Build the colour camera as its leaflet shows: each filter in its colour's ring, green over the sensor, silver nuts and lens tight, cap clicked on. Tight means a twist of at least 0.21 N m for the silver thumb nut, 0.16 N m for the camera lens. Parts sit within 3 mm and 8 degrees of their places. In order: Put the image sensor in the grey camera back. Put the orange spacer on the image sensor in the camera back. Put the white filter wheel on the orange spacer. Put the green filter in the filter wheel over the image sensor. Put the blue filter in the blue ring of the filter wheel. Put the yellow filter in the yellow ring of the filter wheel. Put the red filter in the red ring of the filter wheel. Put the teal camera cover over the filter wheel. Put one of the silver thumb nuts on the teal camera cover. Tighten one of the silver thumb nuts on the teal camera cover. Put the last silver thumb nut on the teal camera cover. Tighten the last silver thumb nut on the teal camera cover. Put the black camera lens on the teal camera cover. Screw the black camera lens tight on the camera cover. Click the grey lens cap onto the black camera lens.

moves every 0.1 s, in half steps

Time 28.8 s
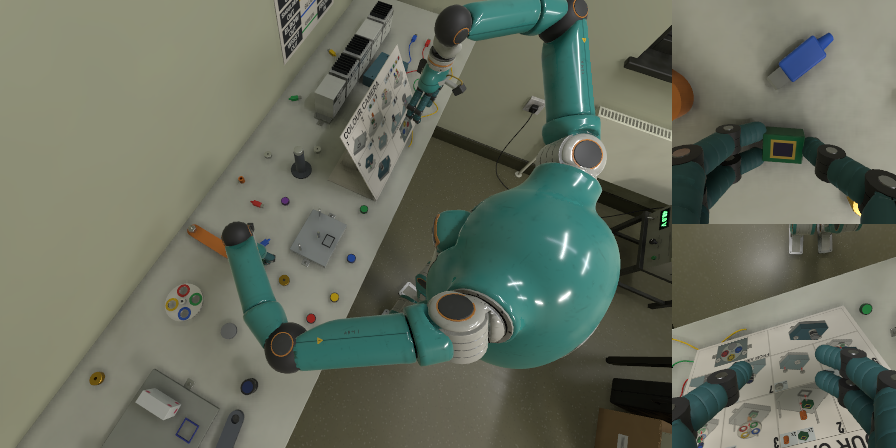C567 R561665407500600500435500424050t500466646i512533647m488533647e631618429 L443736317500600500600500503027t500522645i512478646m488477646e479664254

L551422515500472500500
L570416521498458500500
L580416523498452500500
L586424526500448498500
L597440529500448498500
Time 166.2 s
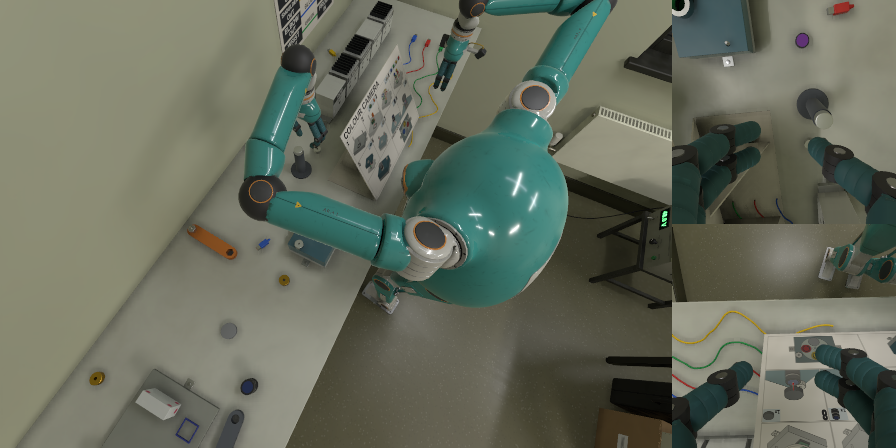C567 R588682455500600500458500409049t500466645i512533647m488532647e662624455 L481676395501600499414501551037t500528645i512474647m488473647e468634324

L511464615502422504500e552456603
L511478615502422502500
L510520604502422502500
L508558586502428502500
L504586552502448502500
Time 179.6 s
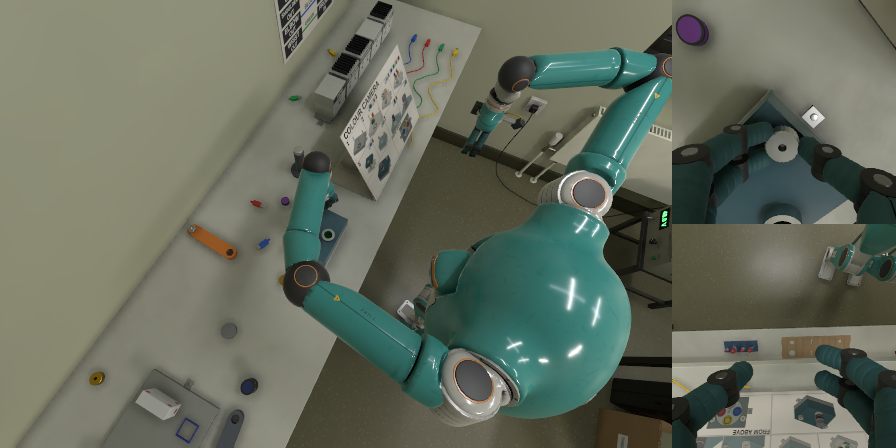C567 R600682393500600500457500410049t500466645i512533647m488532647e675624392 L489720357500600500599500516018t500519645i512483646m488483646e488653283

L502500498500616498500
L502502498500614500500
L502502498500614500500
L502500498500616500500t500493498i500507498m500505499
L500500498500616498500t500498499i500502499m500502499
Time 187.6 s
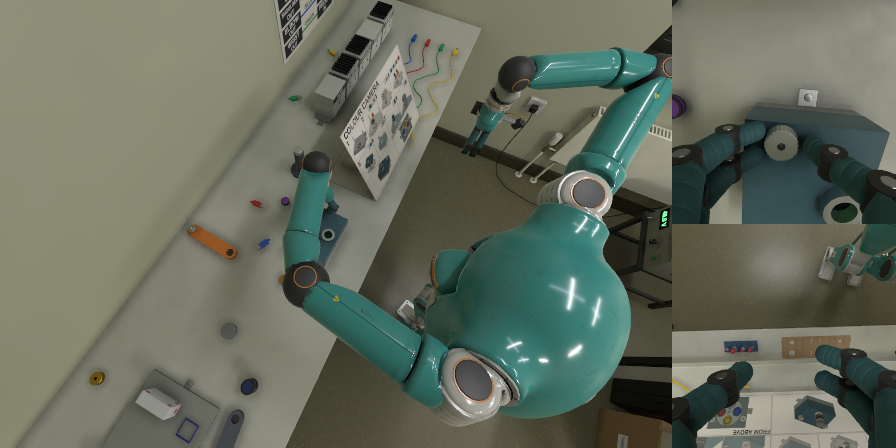C567 R600682393500600500457500410049t500466645i512533647m488532647e675624392 L490720357500600500595500470030t500524645i512477647m488477647e488653283

L500500502500382500500
L498500502500384500500
L500504500500384500500
L500500500500384500500
L498500500498384500500
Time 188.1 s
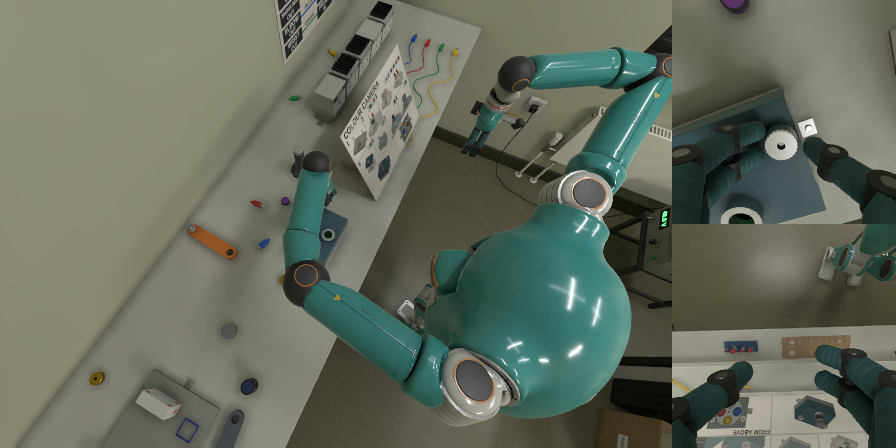C567 R600682393500600500457500410049t500466645i512533647m488532647e675624392 L489720357500600500569499573030t500524645i512477647m488477647e488652283

L498500502498384500500
L500500502500382502500
L498500500500382502500
L498500498500384500500
L498500498500384500500
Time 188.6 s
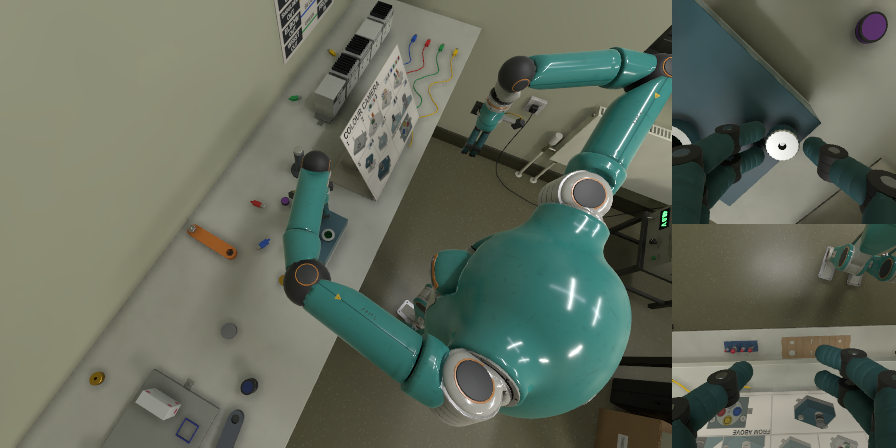C567 R600682393500600500457500410049t500466645i512533647m488532647e675624392 L489720358500600500465500594030t500524645i512477647m488477647e488652284

L498500500500384500500
L500500500500384500500
L500500498500382500500
L500500498500382500500
L500500498500384500500
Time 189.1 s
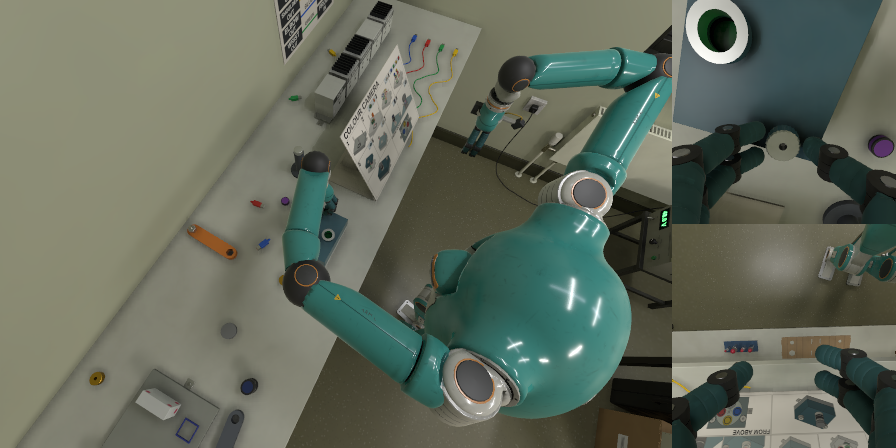C567 R600682393500600500457500410049t500466645i512533647m488532647e675624392 L489720357500600500400500509030t500524645i512477647m488477647e488652283

L500500498498384500500
L500500498498384500500
L502500500500384500500t500496500i500504500m500505500
L502500500500382502500t500495500i500505500m500506500
L500502498500390500500i500505500
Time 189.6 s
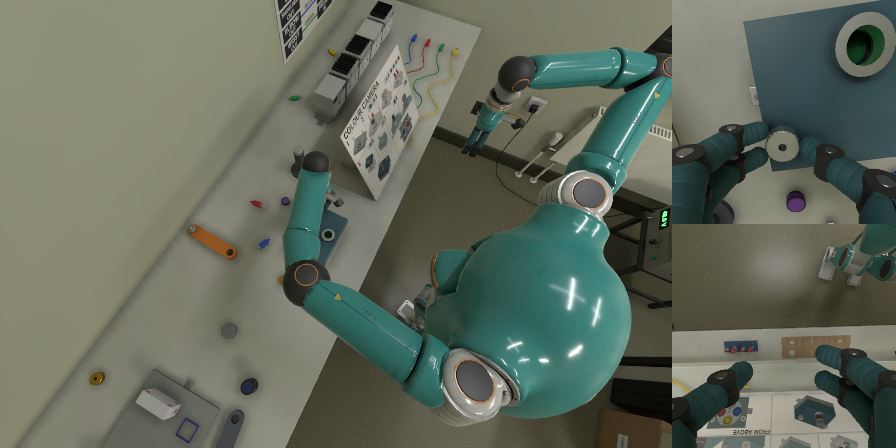C567 R600682393500600500457500410049t500466645i512533647m488532647e675624392 L489720357500600500447500415023t500521645i512481647m488481647e488652284

L500502498500434500500t500495500i500505500m500506500
L500502500500478500500t500499500i500501500m500502499
L500502500500496500500t500496499i500503499m500505498
Lt500492497i500506498m500507497
Lt500489496i500508497m500509497
L500500500500508500500
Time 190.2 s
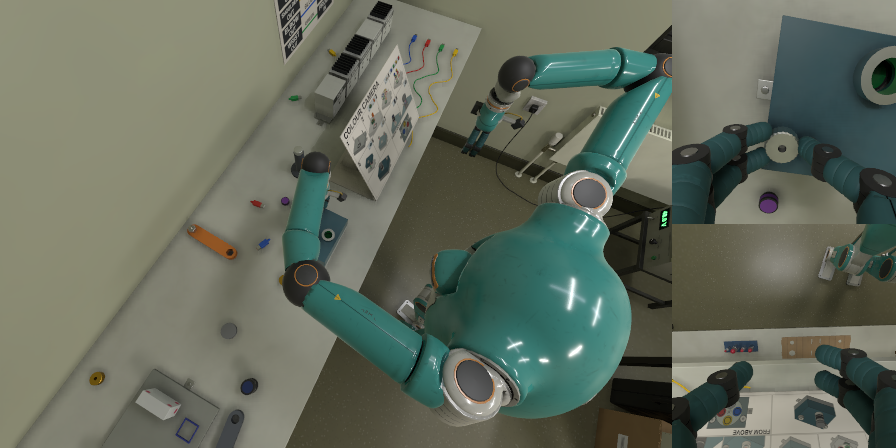C567 R600682393500600500457500410049t500466645i512533647m488532647e675624392 L489720357500600500465500406019t500519645i512483646m488482647e488652283

L500500500500550500500t500489496m500509497
L498500500500594500500i500508498
L498500502500614500500
L498500502500616500500
L500500502500616500500
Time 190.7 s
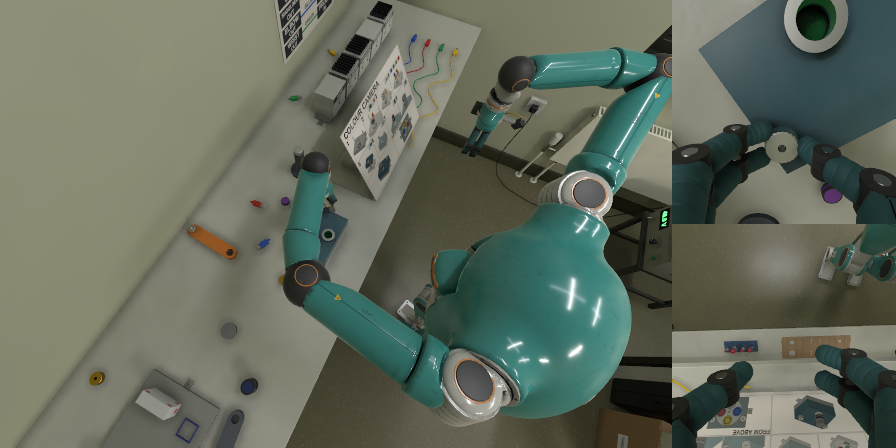C567 R600682393500600500457500410049t500466645i512533647m488532647e675624392 L489720357500600500408500461019t500519645i512483646m488482646e488652283

L500500502500618500500
L500500502500618500500
L500500504500616500500
L502500504500616500500
L502500502500618498500
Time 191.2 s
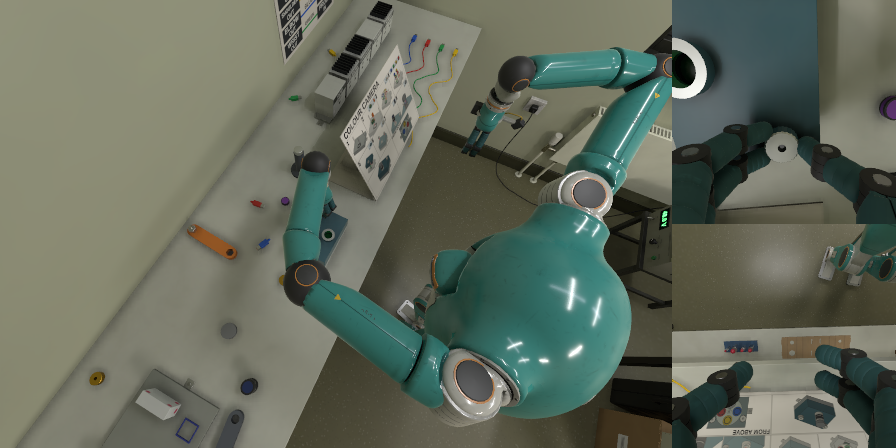C567 R600682393500600500457500410049t500466645i512533647m488532647e675624392 L489720357500600500425500566019t500519645i512483647m488482646e488653284

L502500502500618498500
L504500502500616500500
L504500502500618500500
L504500500500618500500
L504500500500616498500
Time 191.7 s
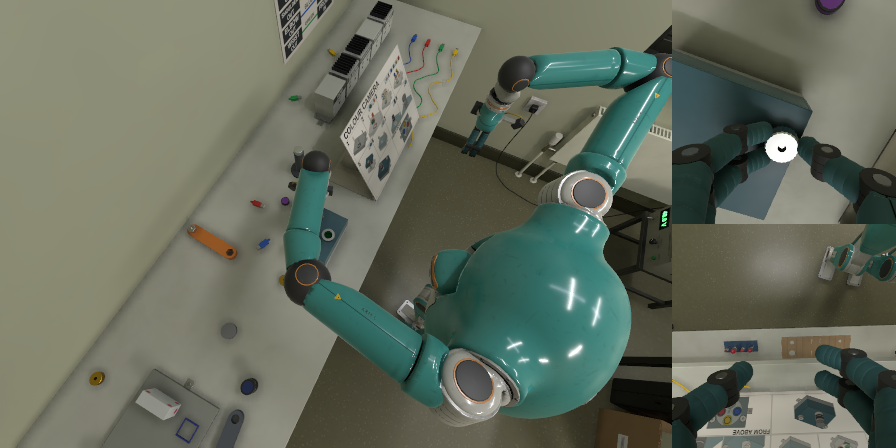C567 R600682393500600500457500410049t500466645i512533647m488532647e675624392 L489720358500600500527500596019t500519645i512483647m488482646e488653284

L504500500500616498500
L504500498500616500500
L504500498500618500500
L504500498500618498500
L502500498500616498500
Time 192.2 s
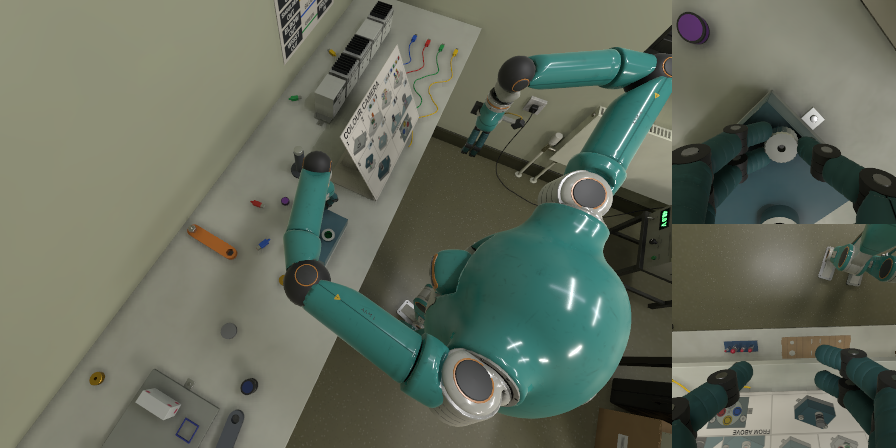C567 R600682393500600500457500410049t500466645i512533647m488532647e675624392 L489720357500600500598500519019t500518645i512483647m488482647e488653284

L502500498500616498500
L502500496500618500500
L500500496500618500500
L500500498500616498500t500492497i500507497m500507498
L498500498500616498500t500497499i500502499m500502499
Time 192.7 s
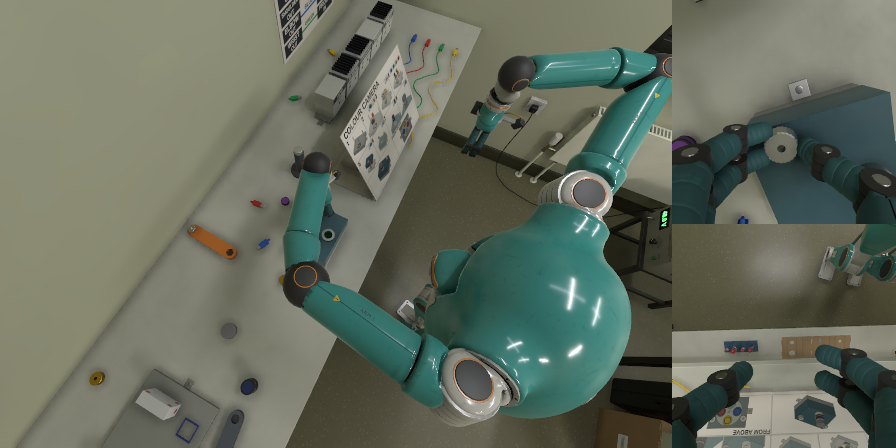C567 R600682393500600500457500410049t500466645i512533647m488532647e675624392 L489721357500600500560500420019t500518645i512483647m488482647e488653283

L498500498500610500500t500501500i500499500m500499500
L500500498500568500500t500502500i500498500m500498500
L500500500t500503500i500497500m500497500
Lt500504500i500497500m500497500
L500500500500500500500t500503500i500497500m500497500
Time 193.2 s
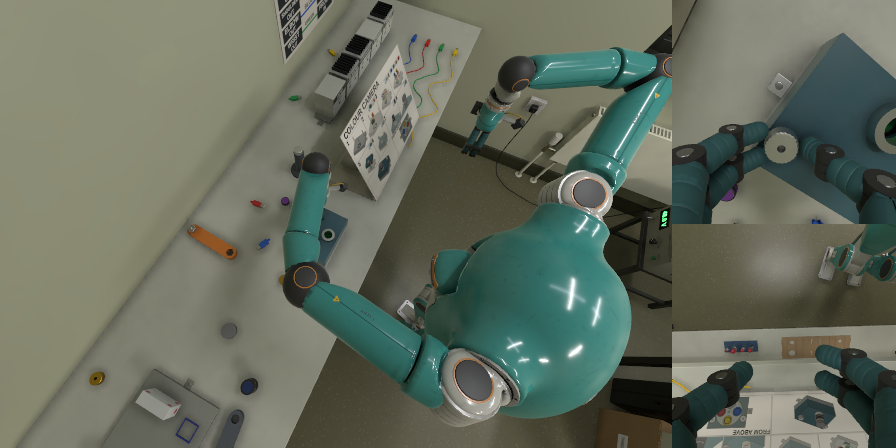C567 R600682393500600500457500410049t500466645i512533647m488532647e675624392 L489721357500600500512500401027t500523645i512479647m488478647e488653283

Lm500498500
L500500500500492500500
L500498500500450500500
L500496502500406500500
L500496502500388502500
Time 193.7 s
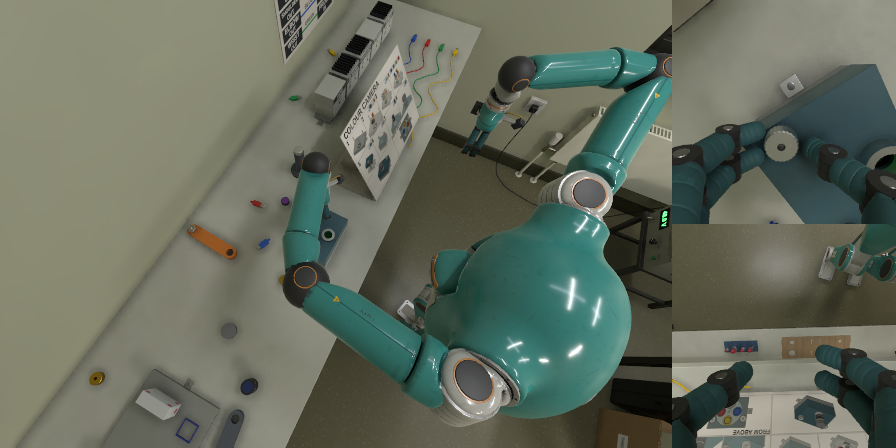C567 R600682393500600500457500410049t500466645i512533647m488532647e675624392 L489720357500600500556500417029t500524645i512477647m488477647e488653283

L502498502500384502500
L502500502500382500500
L500500502500384500500
L500500500500384500500e500492502
L500500502500384500500
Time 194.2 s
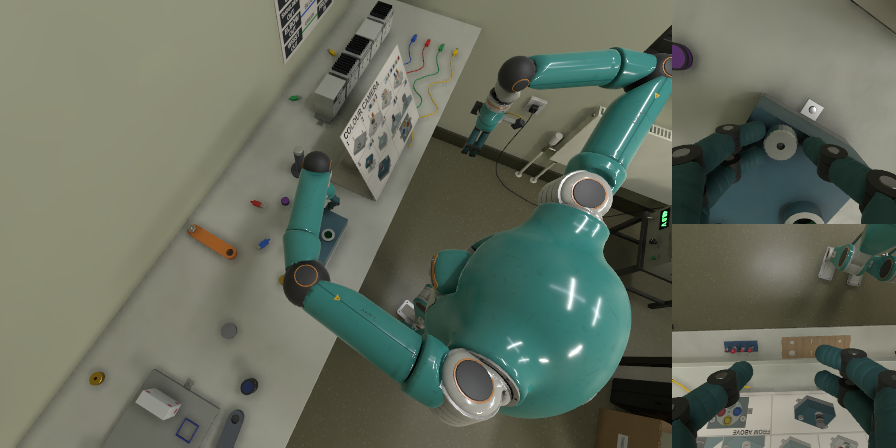C567 R600682393500600500457500410049t500466645i512533647m488532647e675624392 L490720357500600500599500514029t500524645i512477647m488477647e488652283

L500500502500382500500
L500502500500382500500
L498502500500384500500
L498500500500384500500
L498500502500382500500
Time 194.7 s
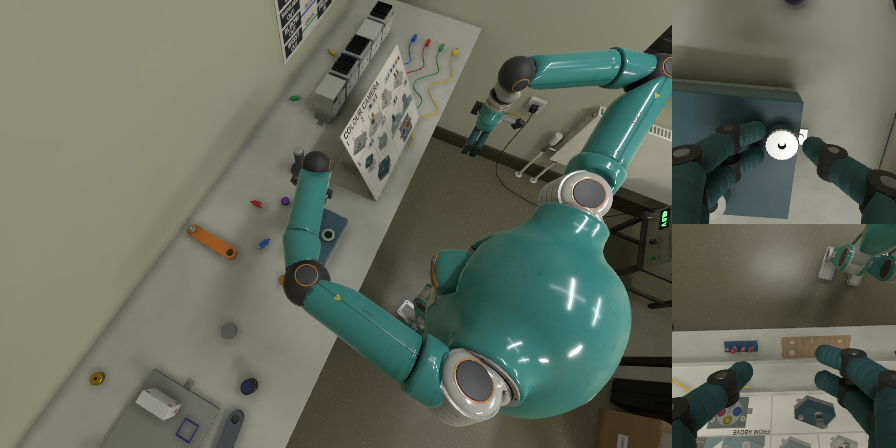C567 R600682393500600500457500410049t500466645i512533647m488532647e675624392 L489720358500600500530499595029t500524645i512477647m488477647e488652284

L498500500500384500500
L500500500498384500500
L498500500498384500500
L498500500500384502500
L498500498500382502500
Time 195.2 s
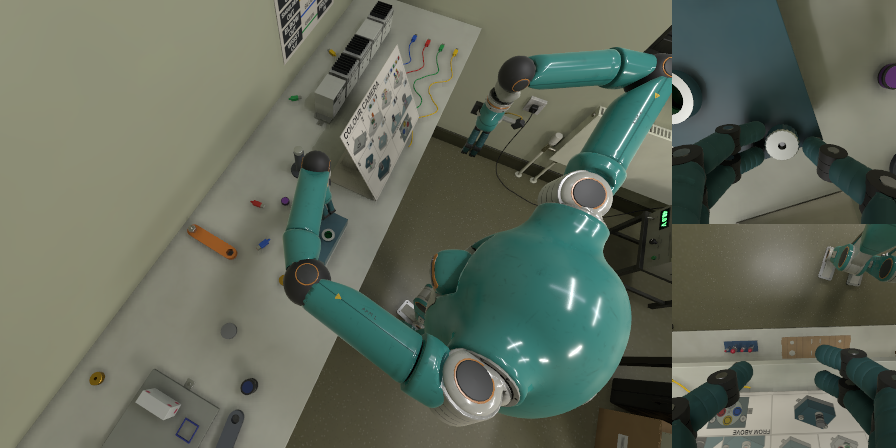C567 R600682393500600500457500410049t500466645i512533647m488532647e675624392 L489720358500600500428500569029t500524645i512477647m488477647e488652284

L500500498500382500500
L500500498500384500500
L500500498500384500500
L500500498500382500500
L500500498500384500500
